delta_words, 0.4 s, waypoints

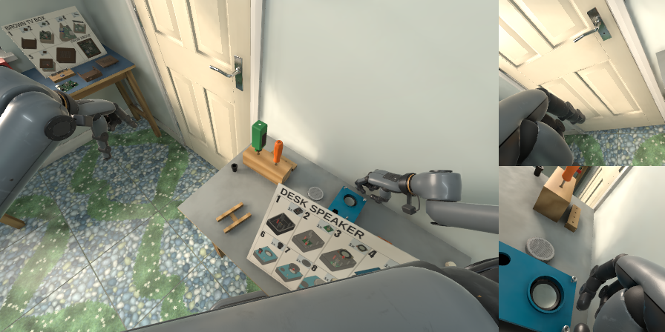R 404 653 348, 1 100 0, -57 0 82, 5, tips 17 31 108, 25 61 109, 6 44 74, -13 40 66. L -332 399 377, 0 100 -1, -15 -1 -99, 68, tips 17 12 122, 29 -101 125, 6 -44 75, -13 -40 66. Base. Head -11 54. Camera 733, 0 81 58, 100 0 0

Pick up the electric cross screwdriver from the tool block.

R left 124 up 106 away 26 ccw 26t500500500i500500500m500500500r500500499 L left 1 open 1t500500500i500496498m500500500r500499499 B500500500 E500500
